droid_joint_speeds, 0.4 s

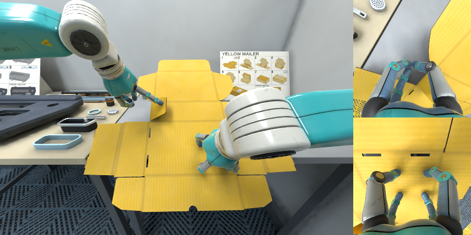R joints 54 33 -79 118 -159 90 139, 415 -98 836, 59 1 -81, -59 70 -41, 65, tips 0 -39 124, 39 0 122, 0 39 123, -39 0 123. L joints 64 43 -63 105 -138 78 60, 548 145 944, 58 -6 -81, 79 -23 57, 7, tips 0 10 123, 10 0 123, 0 -10 124, -100 0 105. Torso joints 468. Base. Head 0 29. Camera 165 0 1089, 88 0 -48, 0 -100 0

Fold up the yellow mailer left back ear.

[0.00, 0.00, 0.00, 0.00, 0.00, 0.01, 0.00, 0.50, 0.000, 0.001, -0.003, 0.000, 0.000, 0.000, 0.000, -0.003, 0.002, 0.000, 0.000, 0.000, 0.10, -0.25, -0.15, -0.18, -0.22, 0.25, 0.14, 0.94, 0.000, 0.000, 0.000, 0.000, 0.000, 0.000, 0.000, 0.000, 0.000, 0.000, 0.000, 0.000, 0.000, 0.000, 0.000, 0.000, 0.00, 0.00]
